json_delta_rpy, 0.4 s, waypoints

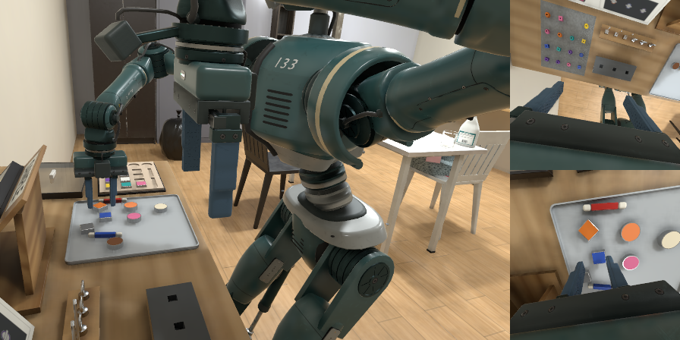R 441 -196 52, 3 1 -100, -99 -10 -3, 39. L 333 316 309, 0 0 -100, 0 -100 0, 110. Base. Camera 428 661 455, -38 -86 -34, -92 37 9

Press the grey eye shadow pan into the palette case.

{"right": {"position": {"x": 31.8, "y": 50.7, "z": -3.8}, "rotation": {"roll": 0.3, "pitch": -1.1, "yaw": 2.1}}, "left": {"position": {"x": -0.1, "y": 0.0, "z": -0.2}, "rotation": {"roll": -0.1, "pitch": 0.0, "yaw": 0.0}}}
